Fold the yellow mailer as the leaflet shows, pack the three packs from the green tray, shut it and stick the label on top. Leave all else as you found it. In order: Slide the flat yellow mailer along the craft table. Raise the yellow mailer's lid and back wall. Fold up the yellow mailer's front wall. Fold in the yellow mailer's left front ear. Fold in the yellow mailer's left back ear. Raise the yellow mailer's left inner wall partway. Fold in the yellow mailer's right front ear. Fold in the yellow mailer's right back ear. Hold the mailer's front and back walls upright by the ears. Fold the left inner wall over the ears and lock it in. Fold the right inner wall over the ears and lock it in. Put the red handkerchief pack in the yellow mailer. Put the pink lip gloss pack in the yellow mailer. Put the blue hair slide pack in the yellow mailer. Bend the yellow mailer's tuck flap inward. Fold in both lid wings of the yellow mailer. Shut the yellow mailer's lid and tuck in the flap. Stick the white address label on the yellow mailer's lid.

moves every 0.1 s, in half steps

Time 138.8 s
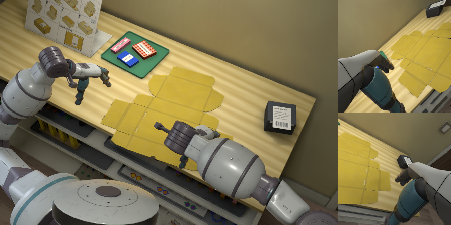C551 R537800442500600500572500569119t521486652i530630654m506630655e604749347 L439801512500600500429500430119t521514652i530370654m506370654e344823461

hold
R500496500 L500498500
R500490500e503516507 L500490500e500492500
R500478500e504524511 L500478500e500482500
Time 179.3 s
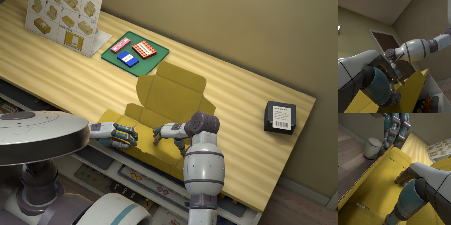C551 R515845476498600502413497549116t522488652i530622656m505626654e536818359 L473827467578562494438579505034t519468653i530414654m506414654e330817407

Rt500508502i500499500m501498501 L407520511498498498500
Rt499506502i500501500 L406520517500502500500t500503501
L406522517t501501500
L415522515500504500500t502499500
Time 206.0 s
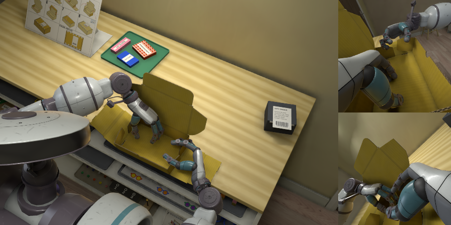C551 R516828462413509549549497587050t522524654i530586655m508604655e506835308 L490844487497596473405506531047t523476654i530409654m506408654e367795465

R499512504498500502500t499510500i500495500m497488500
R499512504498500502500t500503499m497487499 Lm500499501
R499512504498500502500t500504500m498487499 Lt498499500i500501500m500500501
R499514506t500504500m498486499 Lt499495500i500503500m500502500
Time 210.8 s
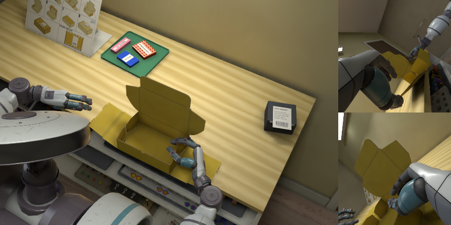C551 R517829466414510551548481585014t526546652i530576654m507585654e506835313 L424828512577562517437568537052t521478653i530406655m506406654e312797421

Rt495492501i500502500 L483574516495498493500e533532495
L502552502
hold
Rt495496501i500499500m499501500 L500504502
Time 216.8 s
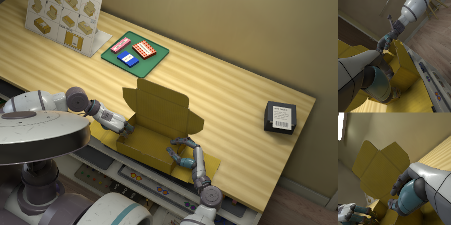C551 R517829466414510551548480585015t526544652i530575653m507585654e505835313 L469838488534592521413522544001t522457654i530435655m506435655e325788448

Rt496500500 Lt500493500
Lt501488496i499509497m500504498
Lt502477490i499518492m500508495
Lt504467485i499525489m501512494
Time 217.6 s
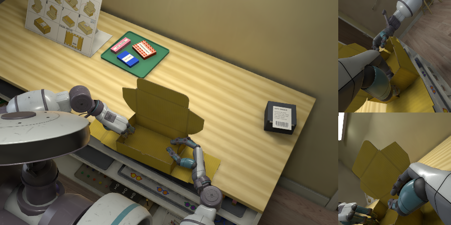C551 R517829466414510551548480585015t526545652i530576654m508585654e505835313 L469839487524593526411510544000t521453653i529437655m507438654e328788451

L504516501510500524500
Rt496497500 L504518501510500524500
Ri500501500 L504522501510502524500
Rt496495501m498501500 L502524500510502524500
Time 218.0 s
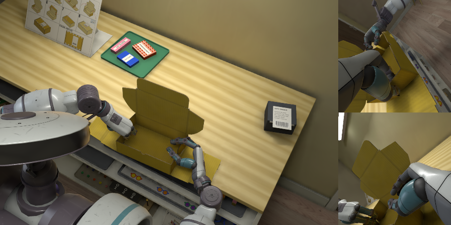C551 R516829466414510551548480585015t526545651i530576654m508585654e505835313 L469839487512594533411496545000t521453653i529437655m507439653e333788455

Rt496496501 L502526502510500524500t504467486i500523490
Rt496498500i500499499m498500500 L502530502510500526500
Ri500498499 L502532502510500526500
L500534502510500526500
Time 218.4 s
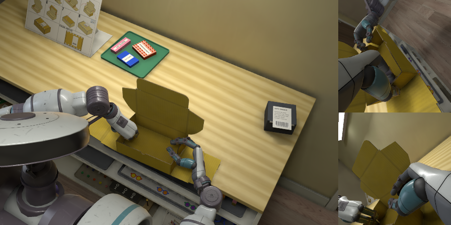C551 R516829466414509551548480585014t526546651i530575653m507586654e505835314 L470839487496591541413477543000t521455654i528437655m507441652e341790458

Rt496500500i500498500m499498500 L499536504508500524500
Rt496502499i500497499 L497538504508500524500
Ri500497499 L495538505
Rt496499500i500499500
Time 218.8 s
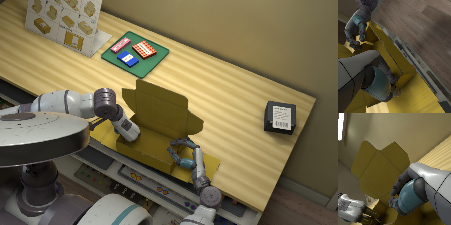C551 R516830465414509551548480585009t526549650i530572652m508585654e505835313 L470840487487588545415467542000t521457654i528438654m507442652e347791461

Rt496497501
Ri500501501
Rt496496501i500502501m498499500
Rt496495501i500503500m498500500
Rt495493502i500503501m498501500 L495536507503500509500
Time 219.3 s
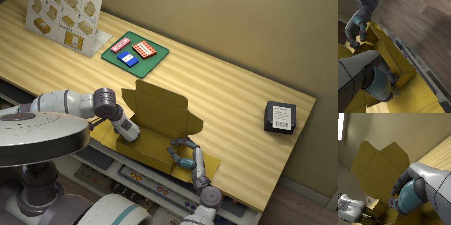C551 R516830465414510551548480585012t526547651i530574653m507585654e505835313 L470840487488588545415467542000t521457654i528438654m507442652e347791461

Rt495492502i500503501 L495538507506500515500
L495542505507500521500
Rt496493501i500501500 L497544506508500526500
Ri500501500m499501500 L495546505510500526500
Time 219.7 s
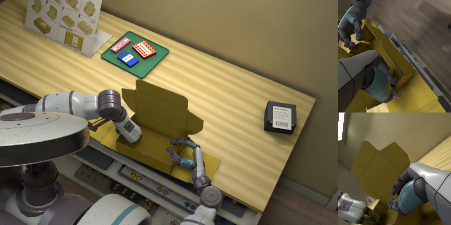C551 R516829465414509551548480585016t526545652i530577654m507585654e505835314 L470840487481585549419458541000t523460654i528439654m507444651e351791462

Rt496493501
Ri500501500 L493544507
Rt496495501i500499500
Rt496496500 L493544507504498513500
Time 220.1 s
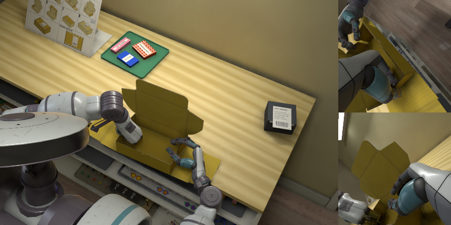C551 R516829465414510550548480585016t526545652i530578654m507586654e505835314 L471840487479584550420456541000t523461654i528439654m507444651e353792463

Rt496497500i500498499
hold
Rt496497500i500498499m498499500 L491542507502498511500
Rt496500500i500497500 L491538509500498502500
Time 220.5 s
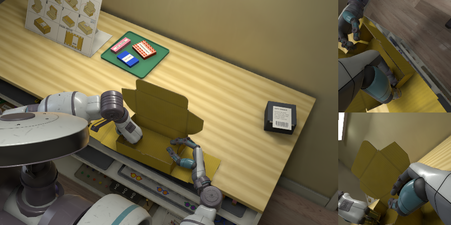C551 R516829465414509551548480585014t526546651i530575653m507585654e505835314 L471840486480585549420457541000t523461654i528439654m507444651e353792463

Rt496502499i500496499m499498499 L489534508495498493500
L486530510492498485500
Rt496500500i500499500m499499500 L486526510489498480500
Rt496498500i500501500 L486524510488498476500
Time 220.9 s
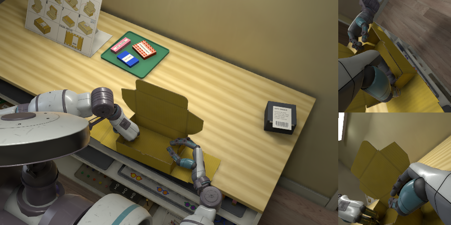C551 R516829465414509551548480585011t526547651i530572653m507585654e505835313 L470840487493590542414473543000t522457654i528439654m507443651e345791460

L488520510486500473500
Rt496498500i500502500 L488518510488500476500
Rt496498501 L490516511489500480500
Rt496499501i500500501 L492516509494500487500
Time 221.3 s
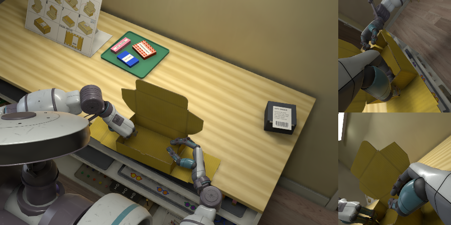C551 R516829466414509551549480585013t526546651i530574653m507584654e505835313 L469839487507593535411490545000t522455654i528438655m507441652e336789456

Rt496501500i500499500
Rt496501500 L497518506
Rt496498500i500501500
R502512502t496497500i500502500m499501500
R496492497498498500500t496492501i500507501m499503500
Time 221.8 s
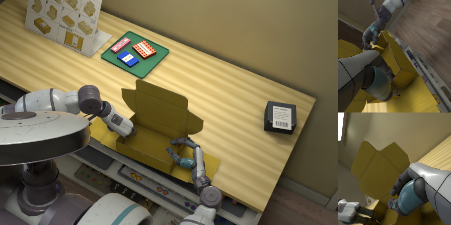C551 R516829466414509551549481585014t525545651i530575653m507585654e505835313 L469839487510594534411493544000t522455654i528438655m507440652e334788455

R491470492499494494500t496484502i500514502m499507501
R483462491503488482500t498479502i500517502m499508501
R477468494506482473500i500513501m499506501
R472478496505478468500i500507500
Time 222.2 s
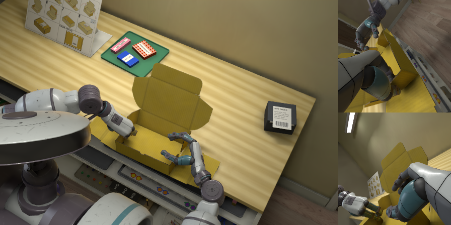C551 R512822464412521543537472589049t521524654i530593655m506593655e511834312 L469839487509594534411493544000t522455654i528438655m507440652e334788455

R474480498505478466500
R475484506505480466500
R475490516505480466500
R474494524505478466500
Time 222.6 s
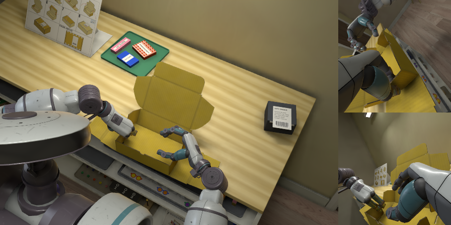C551 R507819465414541532516462591051t521522654i530594655m506594655e522831316 L469839487509594534411493544000t522455654i528438655m507440652e334788455

R475498528505478466500
R475498528505480466500
R475496528505480466500
R473496528505480466500 Li500522489m500508496
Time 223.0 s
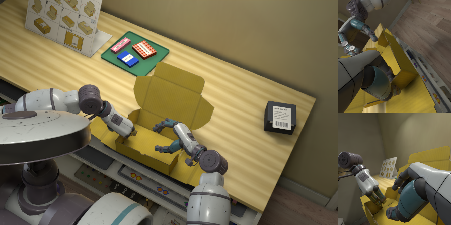C551 R502819470423560521493458590051t521522654i530594655m506594655e532827326 L469839487509594534411493544000t522455654i528438655m507440652e334788455

R471496528505480466500
R471498528505480466500
R473496528505480466500
R473498528505480466500
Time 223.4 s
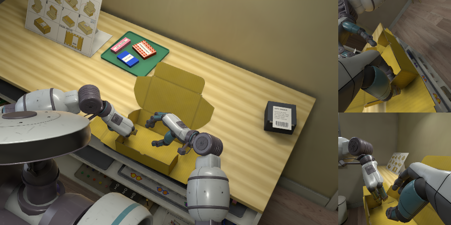C551 R497818475436576514470459586051t521522654i530594655m506594655e539822338 L469839488509593534411493544000t523454654i530438655m506441652e334788455

R473496528505480466500
R471498528505480466500
R471496528506480464500
R469498527506480464500
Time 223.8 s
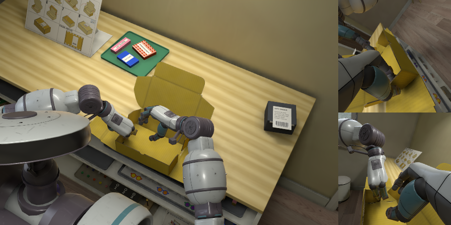C551 R492818480455589509448466578051t521522654i530594655m506594655e544817350 L469839488509593534411493544000t523454654i530438655m506441652e334788455

R470496525505480466500
R470498525505478466500
R469498527507478467500
R469500527507480467500
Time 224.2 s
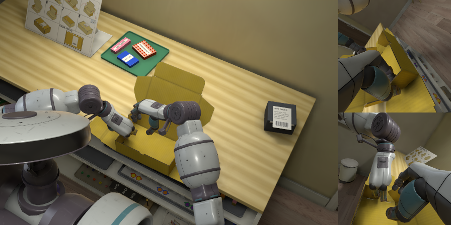C551 R487818485477597508430477568051t521522654i530594655m506594655e547811363 L469839488509593534411493544000t523454654i530438655m506441652e334788455

R470506525505482470500
R468524525504488478500
R470542525502494488500
R479550519 L498520502
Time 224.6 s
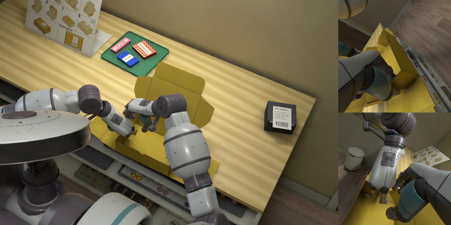C551 R482823490489599509423486562051t521522654i530594655m506594655e545808371 L469839488509593534411493544000t523454654i530438655m506441652e334788455

R488540512 L498524502
R497536506 L498526502
R500530502 L498528502
R502530500 L498532502
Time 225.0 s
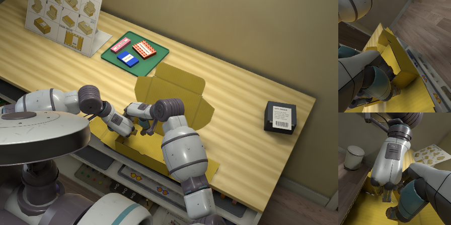C551 R481830490489599509423486562051t521522654i530594655m506594655e542810371 L469839488510593535411493544000t523455654i530438654m506441652e334788455

R504528503 L496534501
hold
R501508504
hold
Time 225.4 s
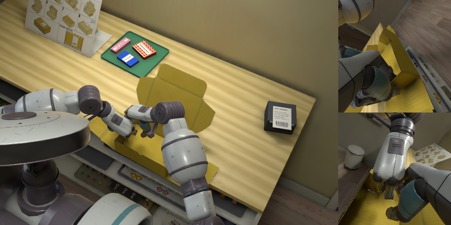C551 R481833490489599509423486562051t521522654i530594655m506594655e542811369 L469840488510593535411493544000t522454654i530438654m506441652e334788455

hold
hold
hold
hold
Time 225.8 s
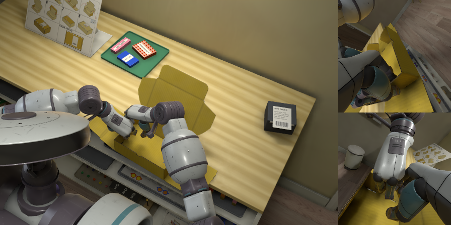C551 R481833490489599509423486562051t521522654i530594655m506594655e542811369 L469840487510593535411493544000t522454654i530439654m506441652e334788455

R501500504
hold
R501500504
hold
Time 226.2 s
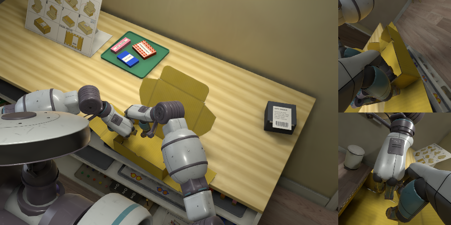C551 R481833490489599509423486562051t521522654i530594655m506594655e542811369 L469840487510593535411493544000t522454653i530439654m506441652e334788455

hold
R501508504 L498536502
R501512504 L498540502
R501512504
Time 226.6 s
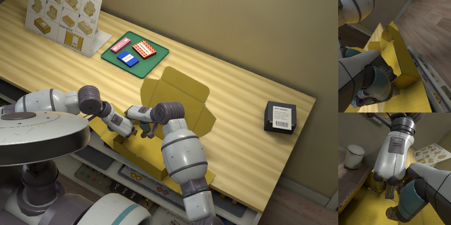C551 R481834490489599509423486562051t521522654i530594655m506594655e542811369 L469840487510593535411493544000t521454653i530439654m506441652e334789455

hold
hold
hold
R501508504
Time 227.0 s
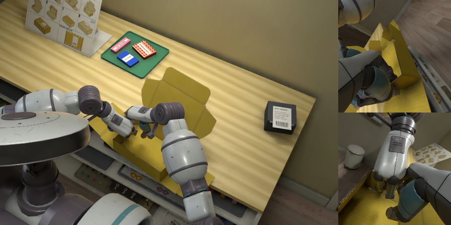C551 R481834490489599509423486562051t521522654i530594655m506594655e542811369 L469840487510593535411493544000t521454653i530439654m506441652e334789455

R501512504
R501512504
hold
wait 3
R501506506i500499499
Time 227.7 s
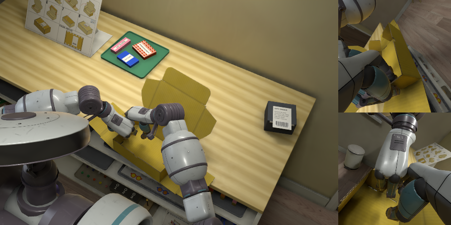C551 R481835490489599509423486562051t521522654i530595655m506594655e542811369 L469840487510593535411493544000t521454653i530439654m506441652e334789455

hold
hold
R501504504
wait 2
R501510504
R501514504
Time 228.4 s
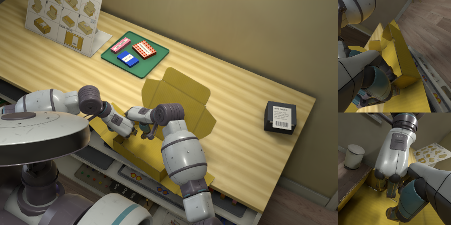C551 R481836490489599509423486562051t521522654i530594654m506594655e541811369 L469840487510593535411493544000t521454653i530439654m506441652e334789455

R501514504i500499501 L498542502
hold
hold
L495540503
hold
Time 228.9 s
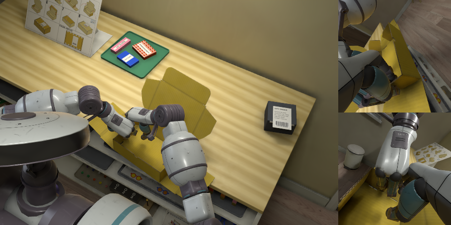C551 R481837491489599509423485562051t521522654i530594655m506594655e541812368 L469840487510593535411493544000t521454653i530439654m506441653e334789455

hold
R527502484t500499500i500500499m500501500 L498534502t503474490i499515493m501505497
R554498464499500496500t500496500i500504500m500505500 L498528502t501491497i499505498m500502499
R574500455502502486500t500492500i501506500m500508500 L498522502t500501500i499500500m500501500
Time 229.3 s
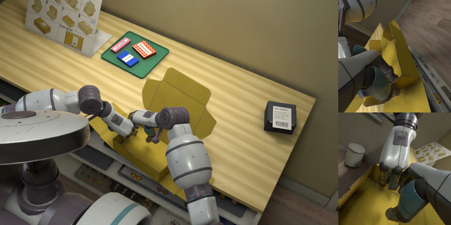C551 R486836487490599509423486562057t521521654i529602655m506595655e545811364 L470840487510593534411493545000t521455654i532439654m506439653e334789455

R574500457506506477500t500490500i501505500m500510500 L496516501i499499500m499500500
R563502464506506473500t500489499i502507499m500510499 L495508503i500498500
R545502473506506475500t500489499i501511499m500511499 L495502503t501500500m500499500
R525508486503504482500t500489500i500510500m500511500 L498502502498500500500t500502500i499497500m500497500
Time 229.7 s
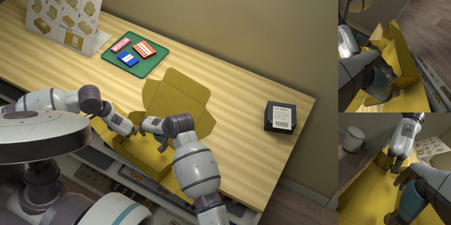C551 R499836480507599514424496565081t521508653i531611654m505609654e553809355 L469840488509594534411492545000t521457654i530437654m506439653e334788456

R509512495t500489500i499508500m500511500 Lt500505500i500490500m500489501
R500514498t500489500i499508500m500510500 Lt500508499i500484500m500485501
R500514498t500489500i500509500m500510500 Lt500509499i500485500m500485501
R500514498 Lt500510500i500488501m500487501
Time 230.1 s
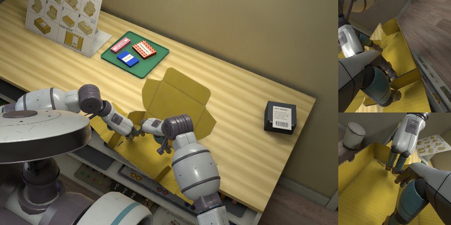C551 R501838479511598514425499566113t521491653i530625654m505624655e553809354 L469840488509594534411493545025t521466653i530420654m506422654e334788456

R500514498 L499500496t500510501i500490501m500489501
R500516498 L496476489t501510500i500490500m500488500
R500518498 L495448479m500489500
R500518498 L492422472t500503500m500491500
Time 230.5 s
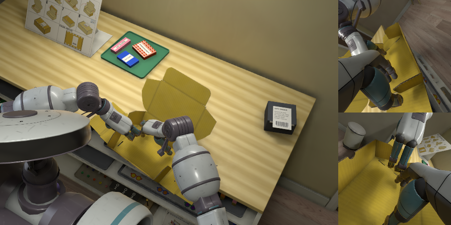C551 R501840479510598514425499566116t521489653i530626654m505626655e553810353 L468832485510594534411493545048t522477653i530409654m506407654e333786456

R500516498 L489412470t500499500
R500514498 L478410488m500501500
R500512498 L466416511m500503500
R500512498 L459430528m500503500
